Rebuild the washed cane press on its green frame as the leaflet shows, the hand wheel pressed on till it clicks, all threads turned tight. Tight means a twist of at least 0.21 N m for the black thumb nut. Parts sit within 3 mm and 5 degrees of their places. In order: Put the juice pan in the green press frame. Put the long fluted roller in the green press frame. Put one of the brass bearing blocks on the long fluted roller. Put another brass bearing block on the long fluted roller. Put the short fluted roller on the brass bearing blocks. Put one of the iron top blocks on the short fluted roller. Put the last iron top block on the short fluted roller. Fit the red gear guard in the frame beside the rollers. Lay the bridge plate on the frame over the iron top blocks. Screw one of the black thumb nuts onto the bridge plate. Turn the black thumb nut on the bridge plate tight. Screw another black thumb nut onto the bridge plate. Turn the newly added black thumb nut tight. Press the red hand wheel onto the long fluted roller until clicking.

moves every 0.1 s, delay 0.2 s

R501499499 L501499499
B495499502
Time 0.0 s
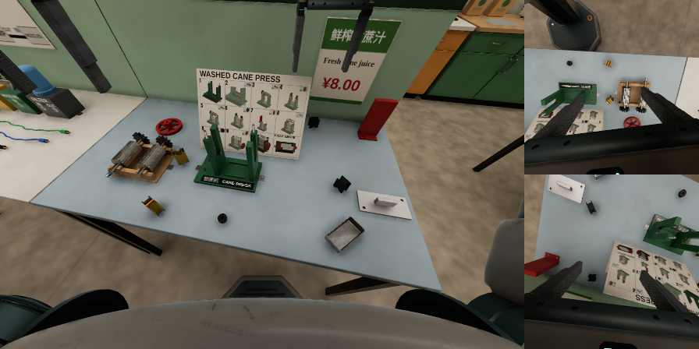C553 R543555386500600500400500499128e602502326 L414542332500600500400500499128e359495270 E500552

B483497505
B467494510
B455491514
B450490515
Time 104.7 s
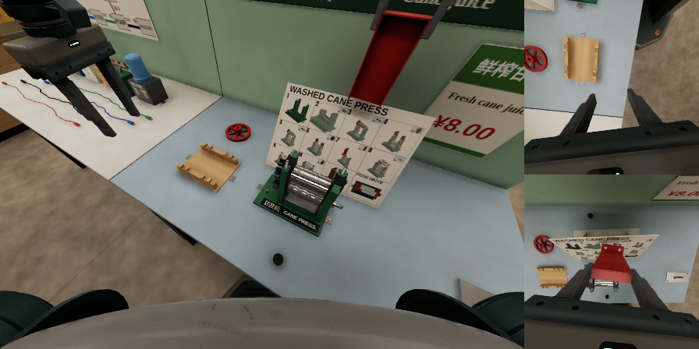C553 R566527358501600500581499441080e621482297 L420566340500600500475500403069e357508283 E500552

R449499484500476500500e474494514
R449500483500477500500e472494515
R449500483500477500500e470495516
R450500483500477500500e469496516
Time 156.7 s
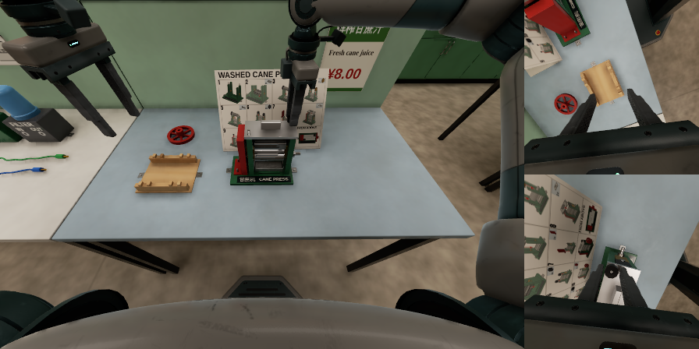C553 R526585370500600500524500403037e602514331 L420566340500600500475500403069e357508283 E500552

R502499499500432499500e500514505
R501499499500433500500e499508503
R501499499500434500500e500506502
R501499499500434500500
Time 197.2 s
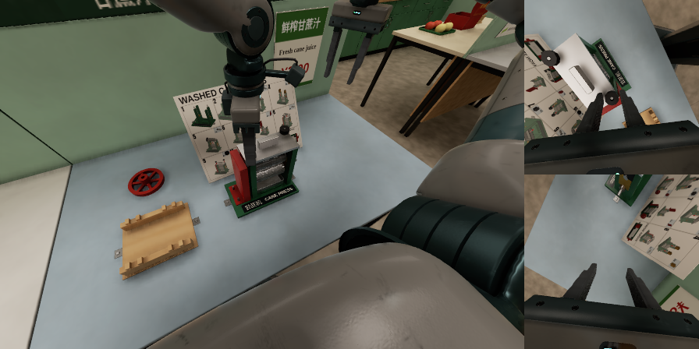C553 R563567399500600500421500561066e622514339 L496584330500600500503500400037e437474285 E474552

hold
hold
L499499499500502500500
L499500499500519500500
L499500499500541500500e482518516
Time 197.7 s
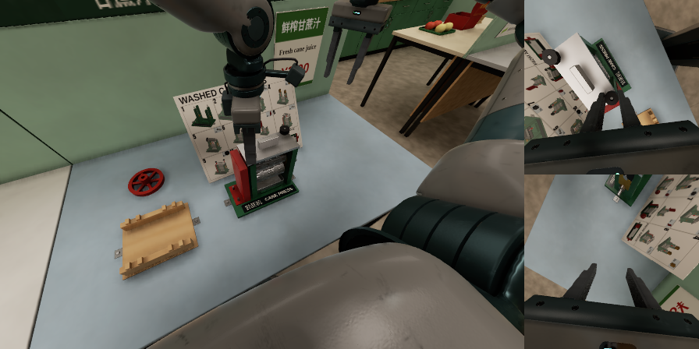C553 R563567399500600500421500561066e622514339 L496584330500600500504500400028e438474285 E474552

L499500499500558500500
L499500499500566500500e474529522
L499499499500568500500
L499499499500568500500e477532521
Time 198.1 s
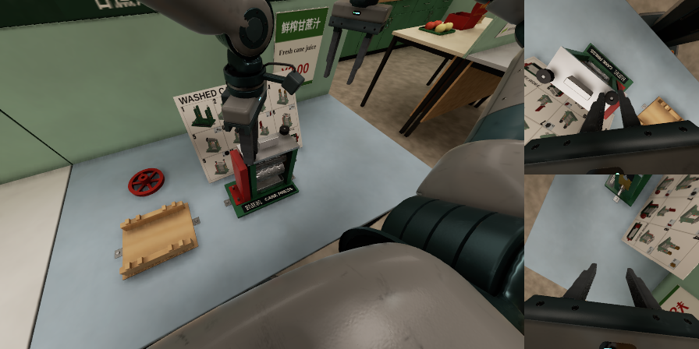C553 R563567399500600500421500561066e622514339 L496585330500600500466500406028e432478288 E474552

L500499499500568500500e480532520
L500499500500568500500
L500499500500568500500e485532517
L500499500499568500500
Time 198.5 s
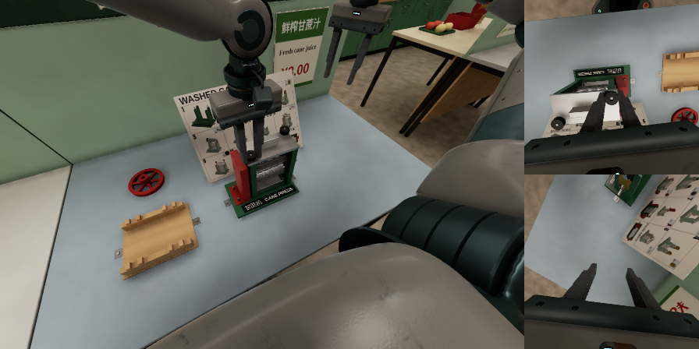C553 R563567399500600500421500561066e622514339 L496585330500600500408500460028e424489295 E474552

L500499500500568500500e490530515
L500499500500568500500
L501499500500568500500e493526512
L501499500500568500500
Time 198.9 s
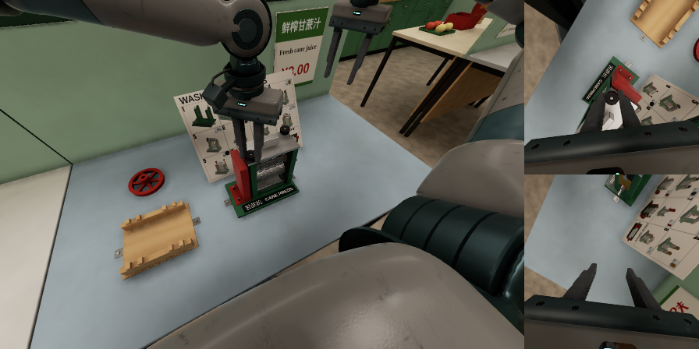C553 R563567399500600500421500561066e622514339 L496585330500600500409500540028e419499300 E474552

L501499499500568500500
L501499499500568499500e494526510
L501499499500568499500
L501499499500568499500
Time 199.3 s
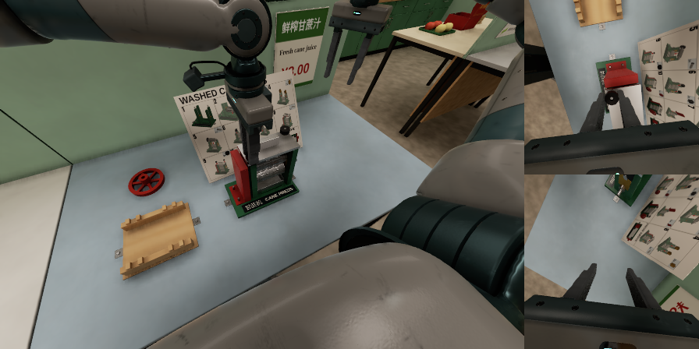C553 R564567399500600500421500561066e622514339 L496585330499600500467500595028e416508304 E474552

L501499499500568499500e498525509
L501499498500568499500
L501499498500568499500
L501499498499568500500e501521507
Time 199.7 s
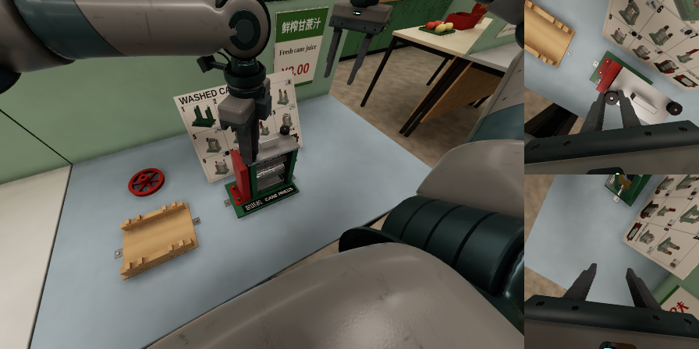C553 R564567399500600500421500561066e622514339 L496585330499600500547500588028e414516307 E474552

L501499498499568500500
L501499498499568500500
L501499498499568500500e503519506
L500499498499568500500
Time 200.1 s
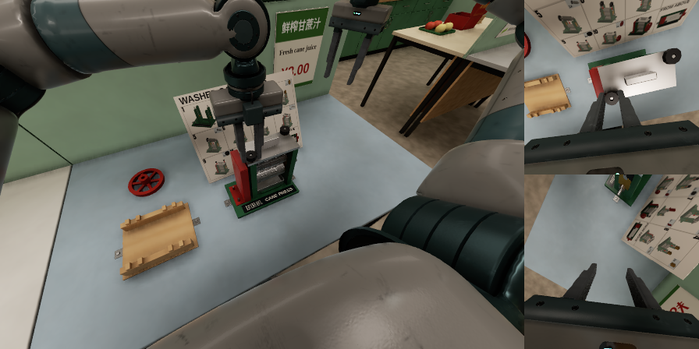C553 R563567399500600500421500561066e622515339 L496585330500600501597500526028e414523309 E474552

L500499498500568500500
L500499498500567500500e502516504
L500499498500550500500
L499498498500528500500
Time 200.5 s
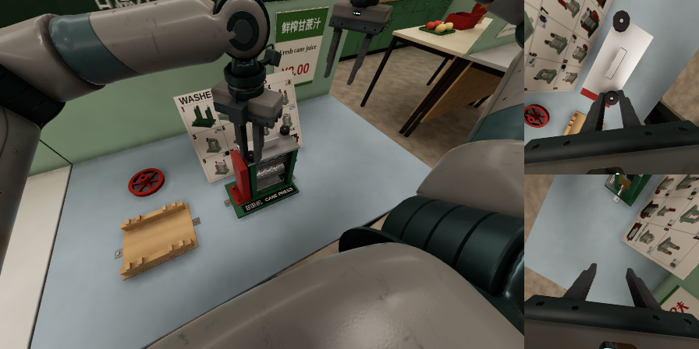C553 R563567399500600500421500561066e622515339 L496585330500600500585500447028e414530311 E474552

hold
hold
hold
L499498498500500500510
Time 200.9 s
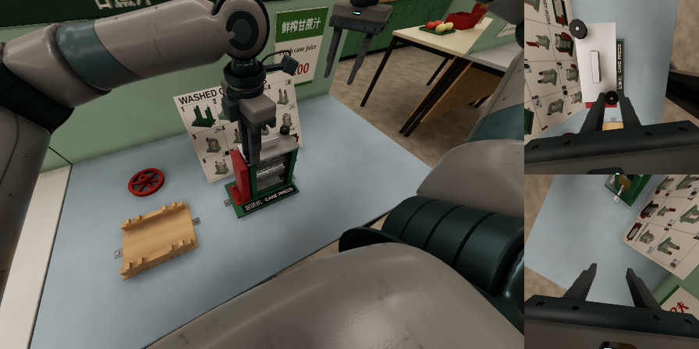C553 R563567399500600500421500561066e622514338 L496585330500600500553500415028e415532311 E474552

L499498498500500500509
hold
hold
L500500499500498500500
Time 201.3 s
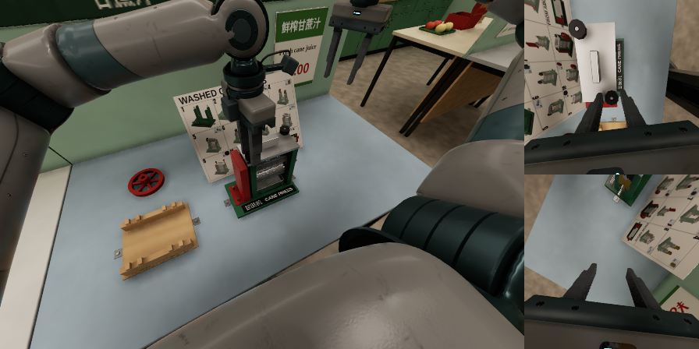C553 R563567399500600500421500561066e622514339 L496585330500600500553500415037e414532311 E474552

L500500499500481500500
L500500499500459500500
L500499498500442500500
L499499498500435500500e499484496
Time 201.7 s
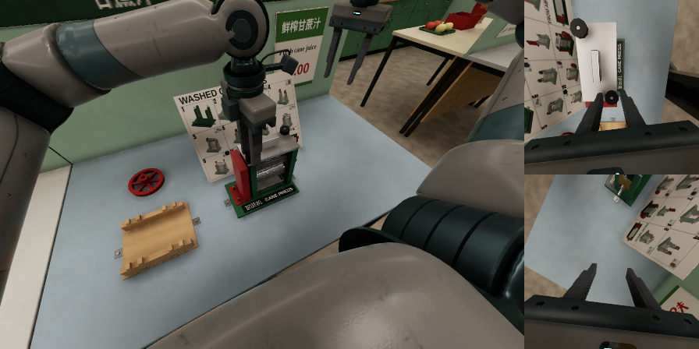C553 R563567399500600500421500561066e622514339 L496585330500600500558500418037e415532311 E474552

L499498498500433500500
L499499499500432500500
L500499499500432500500e502483496
L500499499500432500500
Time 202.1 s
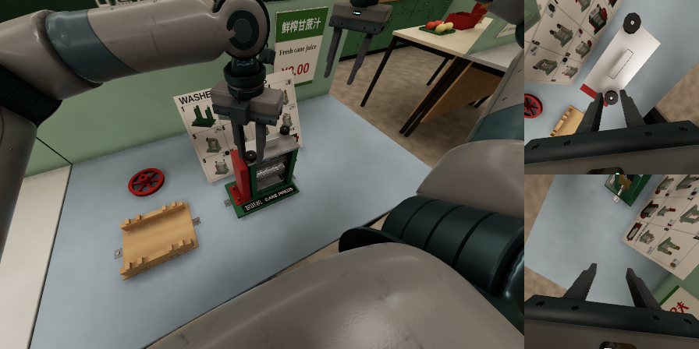C553 R563567399500600500421500561066e622514339 L496585330500600500598500478037e414527310 E474552

L500498499500432500500
L499499498500432500500e501480494
L499499498500432500500
L499499498500432500500
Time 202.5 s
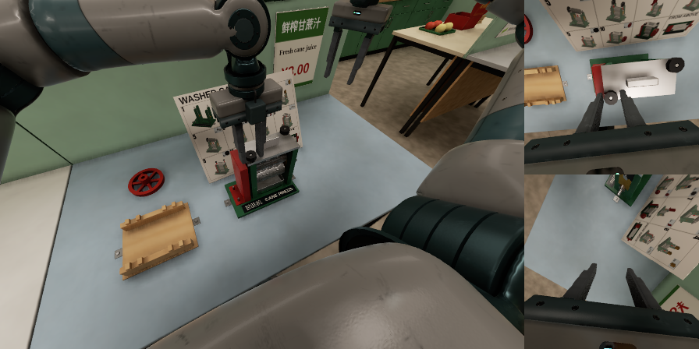C553 R563567399500600500421500561066e622514339 L496585330500600500582500557037e414521308 E474552

L500499498500432500500e504479493
L500499499500432500500
L499499499500432500500
L499499498500432500500e507476491
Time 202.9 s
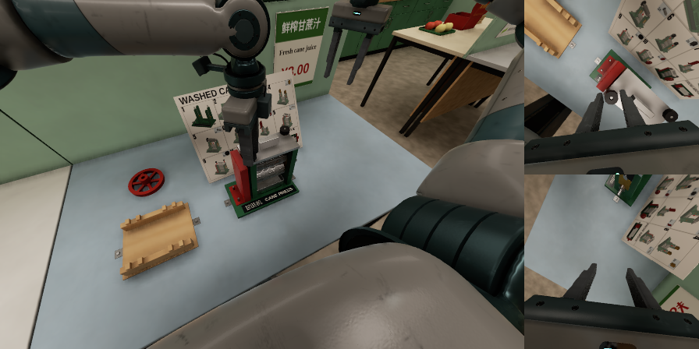C553 R563567399500600500421500561066e622514339 L496585330500600500514500599037e415513306 E474552

L499498498500432500500
L500499498500432500500
L500499499500432500500e511476490
L500499499500432500500
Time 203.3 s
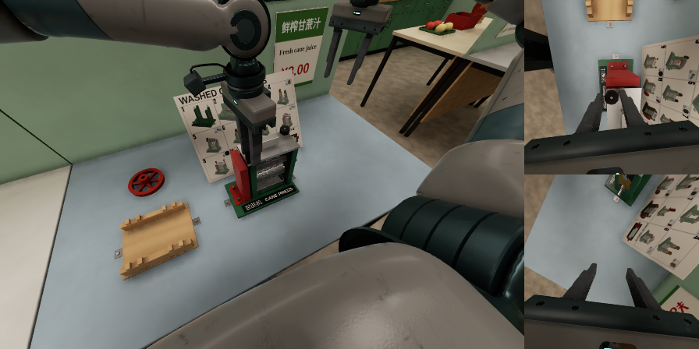C553 R563567399500600500421500561066e622514339 L496585330500600500437500578037e417504302 E474552

L499498499500432500500e514473488
L499498498500433500500
L499499498500433500500e517473486
L500499498500432500500
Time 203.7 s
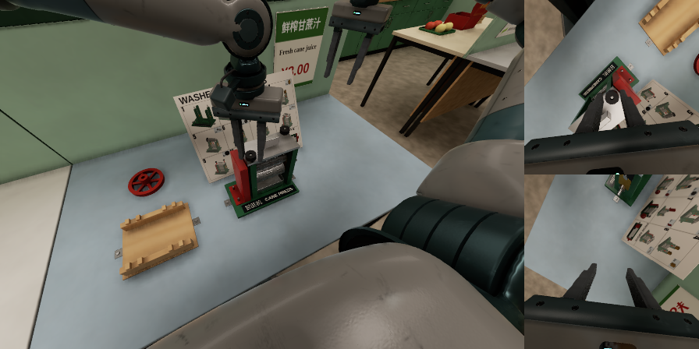C553 R563567399500600500421500561066e622514339 L496585330500600500400500506037e420495298 E474552

L500499499501432500500
L500498499501432500500e523473483
L499499499500432500500
L499499498500434500500e528474482
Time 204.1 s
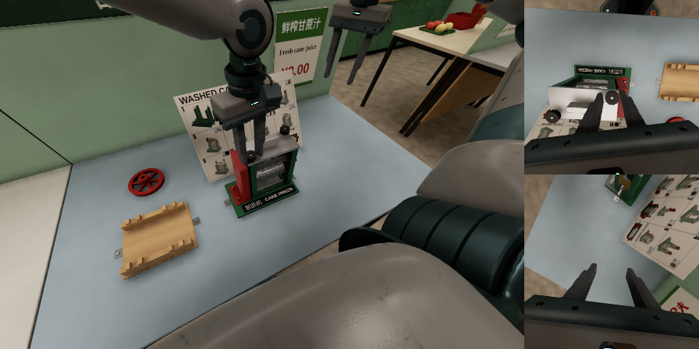C553 R563567399500600500421500561066e622514339 L496585330500600500427500431037e427485293 E474552

L499499499500451500500
L500499499501473500500
hold
L499499499500498499463
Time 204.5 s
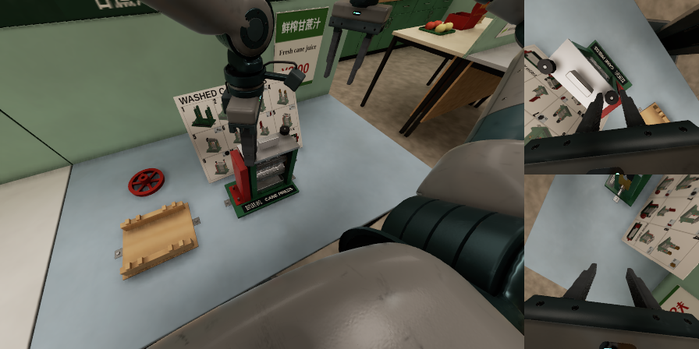C553 R563567399500600500421500561066e622514339 L496585330499600499496499400037e435476286 E474552

L499499498
hold
hold
L500499499500502500500
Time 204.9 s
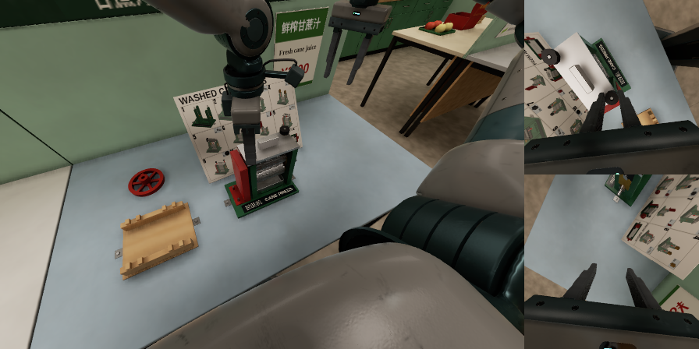C553 R563567399500600500421500561066e622514339 L496585330500600500504500400028e436475286 E474552

L500499499501519500500
L500499499501541500500e483518514
L500499499500558500500
L500499499500566500500e475529520
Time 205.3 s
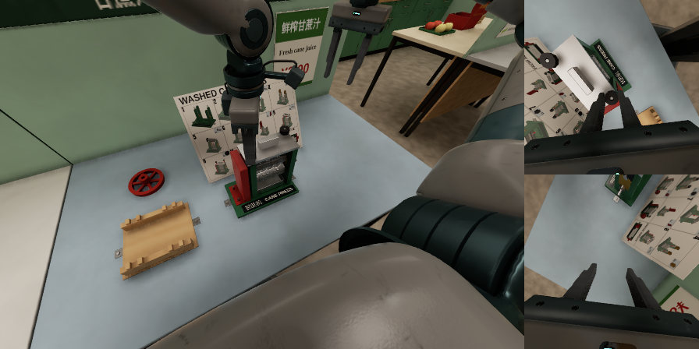C553 R563567399500600500421500561066e622514339 L496585330500600500492500400028e435476286 E474552

L500499499500568500500
L500499499500568500500e479531519
L500499499500568499500
L500499499500568499500e483530517
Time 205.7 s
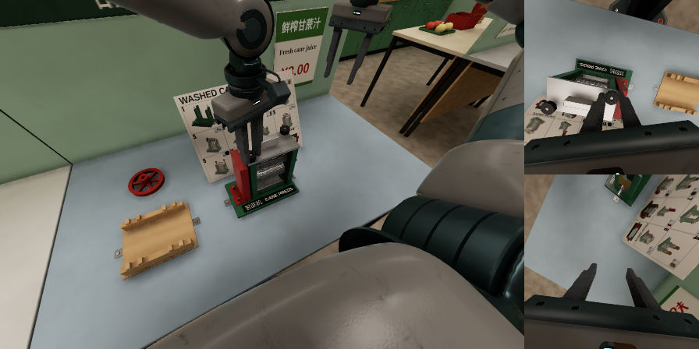C553 R563567399500600500421500561066e622514339 L496585330499600500424500435028e427484292 E474552

L500499499500568500500
L500499499500568500500
L500499499500568499500e489531515
L500498499500568500500
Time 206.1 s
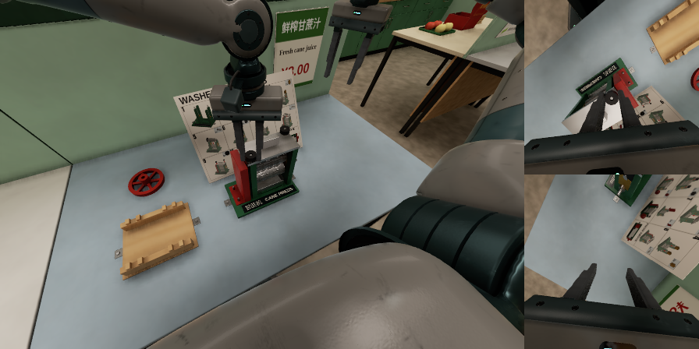C553 R563567399500600500421500561066e622514339 L496585330500600500401499511028e421494298 E474552

L501498499500568500500
L501498499499568500500e494528512
L501498499499568500500
L501498499499568500500e496525510
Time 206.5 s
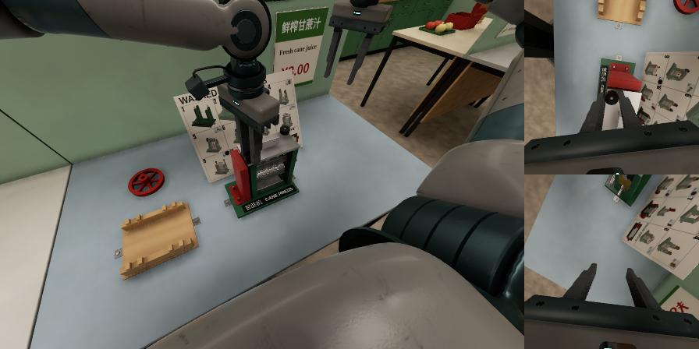C553 R563567399500600500421500561066e622514339 L496585330500600500440499580028e417504302 E474552

L501498499499568499500
L501498499499568499500e497524509
L501498499499568499500
L501498499499568499500
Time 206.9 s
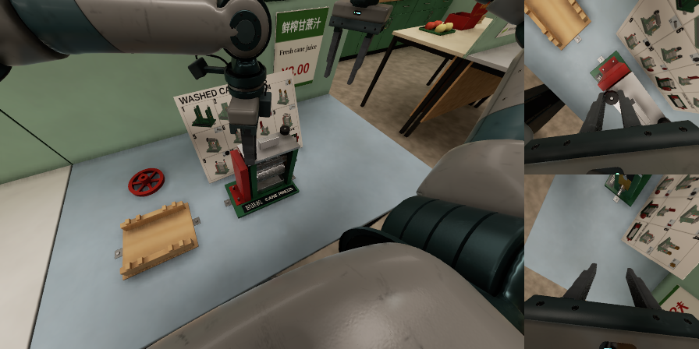C553 R564567399500600500421500561066e622514339 L496585330499600500518500598028e415513306 E474552

L501498498500568500500e500522507
L501498498500569500500
L501498498500569500500e502519506
L501498498500568500500
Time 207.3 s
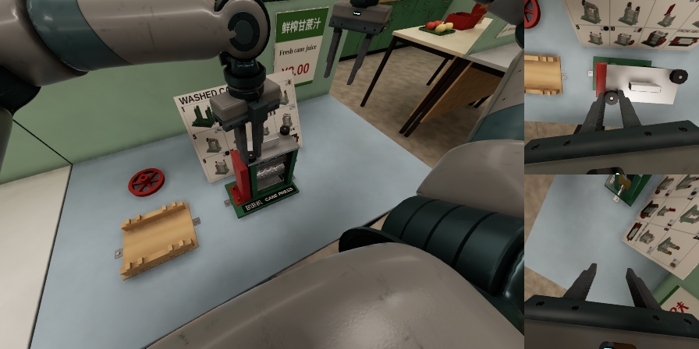C553 R564567399500600500421500561066e622514339 L496585330500600500584500554028e414521308 E474552

L500498498500568500500
L500498498500568500500e503517505
L500498498500568500500
L500498498500567500500
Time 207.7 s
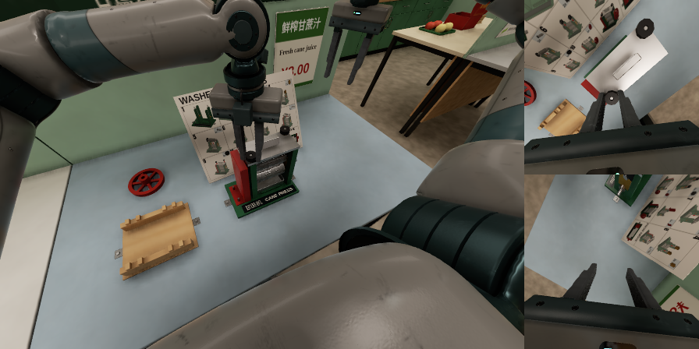C553 R563567399500600500421500561066e622514338 L496585330500600500597500475028e414528310 E474552

L500498498500550500500
hold
L500498498500509500500
hold
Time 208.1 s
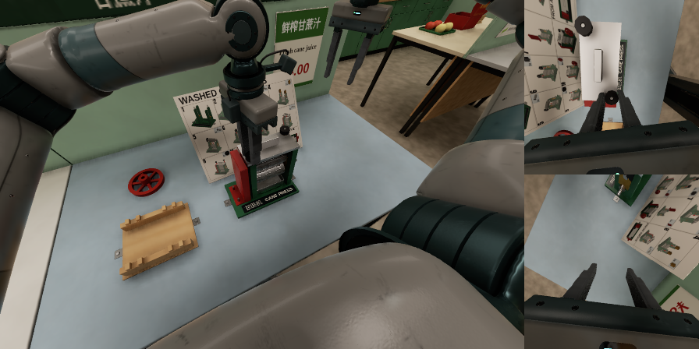C553 R563567399500600500421500561066e622514338 L496585330500600500557500418028e415533311 E474552

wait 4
L500497498
hold
hold
L500497498500500500510
L500497498500500500508
hold
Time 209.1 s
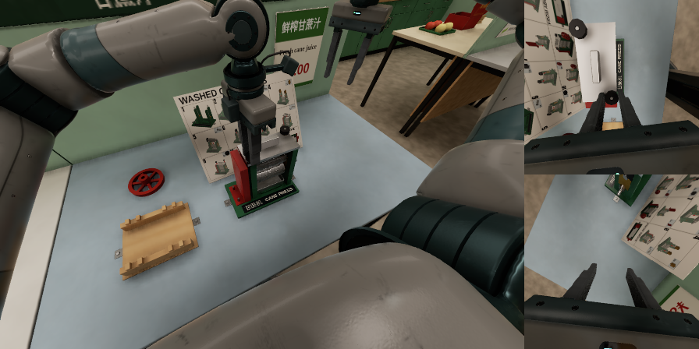C553 R563567399500600500421500561066e622514338 L496585330500600500554500416028e415534311 E474552

hold
L499500499500492500500
L499500499500471500500e499491498
L499499498500450500500
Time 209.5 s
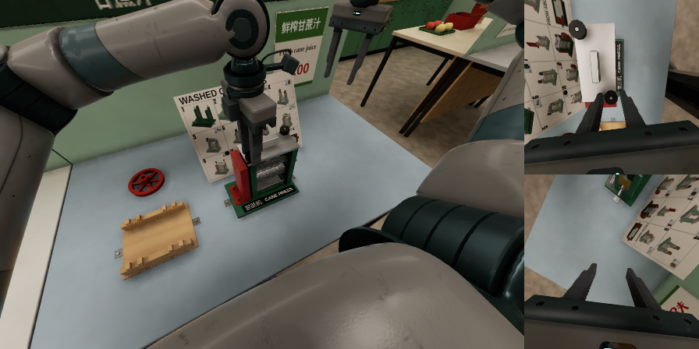C553 R563567399500600500421500561066e622515339 L496584330500600500554500416036e415533312 E474552

L499499498500437500500
L499499498500433500500
L500499499500432500500e500484496
L500499499500432500500
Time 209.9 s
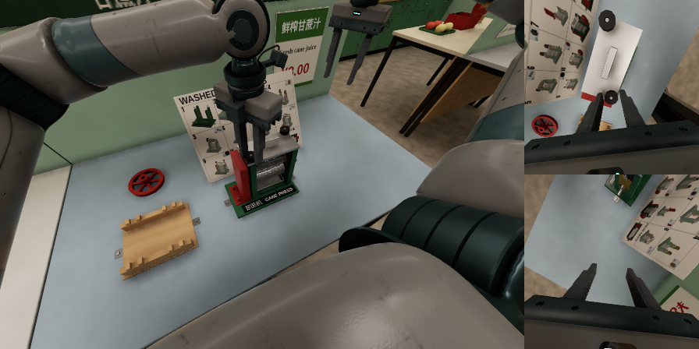C553 R563567399500600500421500561066e622515339 L496585330500600500587500450036e414530311 E474552

L500499499500432500500
L499499498500432500500e500482495
L499498498500432500500
L499499498500432500500
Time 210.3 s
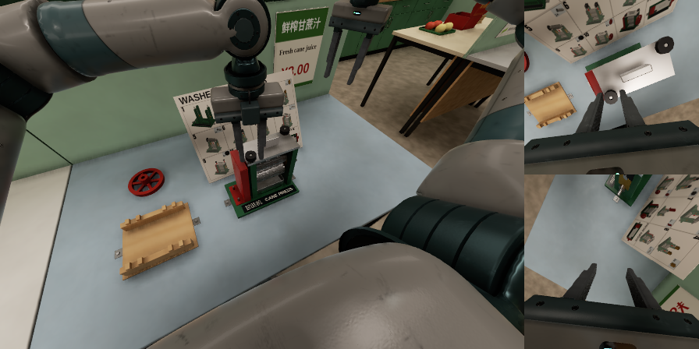C553 R563567399500600500421500561066e622514339 L496585330500600500596500529036e414524309 E474552

L499499499500432500500e502479493
L500499499500432500500
L500498499500432500500
L500498498500433500500
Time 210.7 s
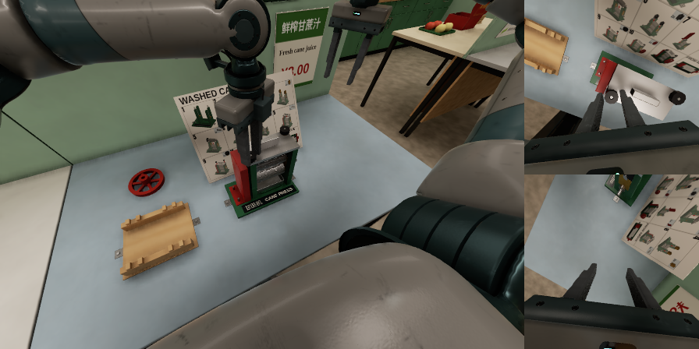C553 R563567399500600500421500561066e622515339 L496585330500600500543500590036e414517307 E474552

L499499498500433500500e505478492
L499499498500432500500
L499499499500432500500
L500499498500432500500e510475490
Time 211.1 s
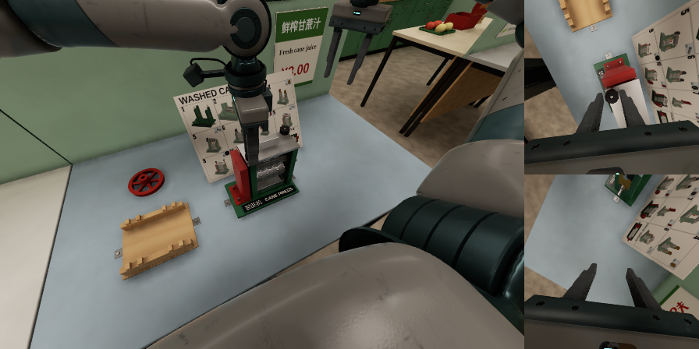C553 R563567399500600500421500561066e622514339 L496585330500600500464500593036e416509304 E474552

L500499499500432500500
L500499498500432500500
L499499498500432500500e513473487
L499499498500432500500
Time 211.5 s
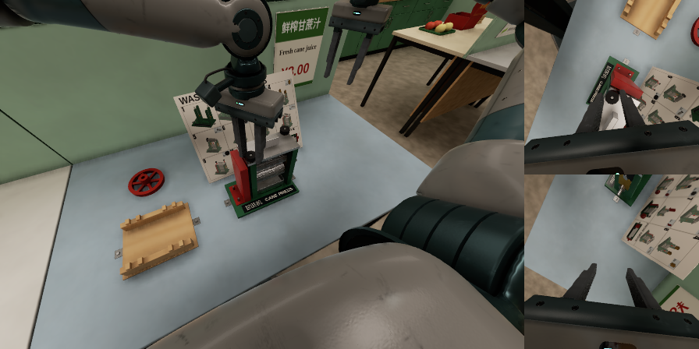C553 R563567399500600500421500561066e622514339 L496585330500600500407500537036e418500300 E474552

L499498499501432500500
L500499499501432500500e520473485
L500499499500433500500
L500499499500433500500e525473483
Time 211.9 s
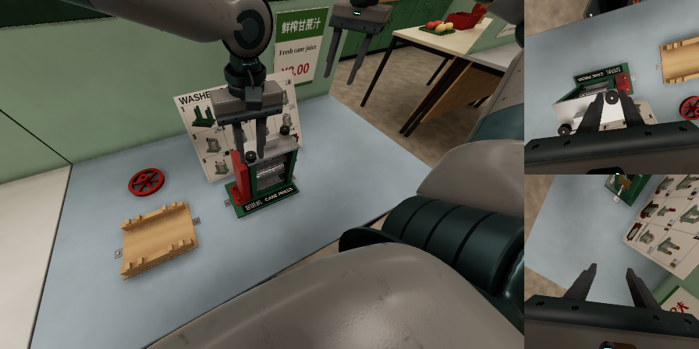C553 R563567399500600500421500561066e622514339 L496585330500600500410500456036e423490295 E474552

L500498499500432500500
L500498499501441500500
L499498498501462500500
L499499498
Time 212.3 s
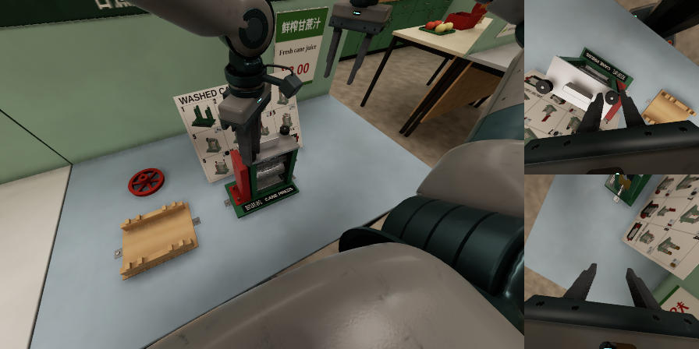C553 R563567399500600500421500561066e622514339 L496585330499600499470499404036e432480289 E474552

L499500498500495499500
L499500499500499499463
hold
hold
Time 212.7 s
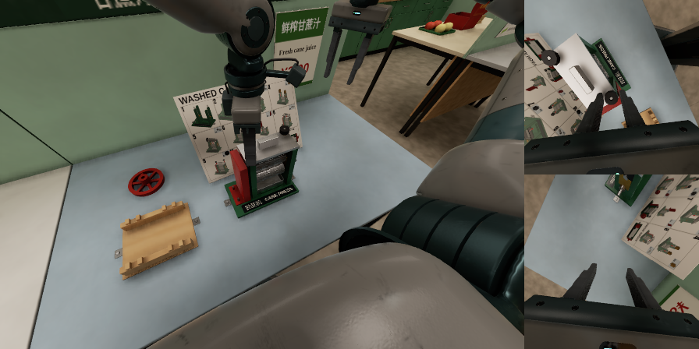C553 R563567399500600500421500561066e622514339 L496584330500600500504500400036e435476286 E474552

hold
L499499498500509500500
L499499498500530500500e490512510
L499499498500550500500
